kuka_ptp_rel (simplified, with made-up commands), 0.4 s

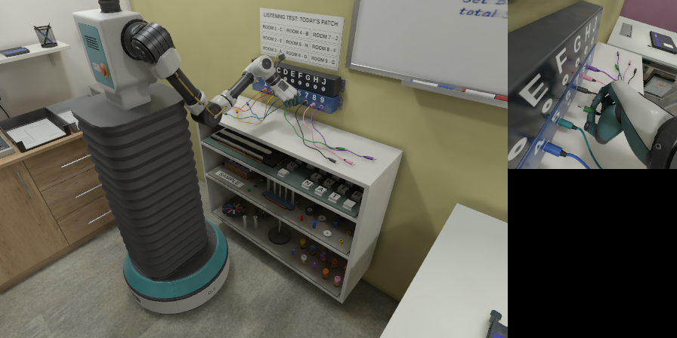R joints 24 3 90 -30 -90 92, 545 -341 959, 42 9 -90, 0 -100 -9, 1, tips 19 35 106, 19 55 108, 7 46 63, -10 43 56, -22 42 50. Torso joints 413. Base. Camera -526 -1111 1549, 59 56 -58, 67 -74 -3

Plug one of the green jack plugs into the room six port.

PTP_REL {A1 3.89, A2 -0.45, A3 -6.08, A4 -1.15, A5 -1.83, A6 0.49}
GRIP(0.0)
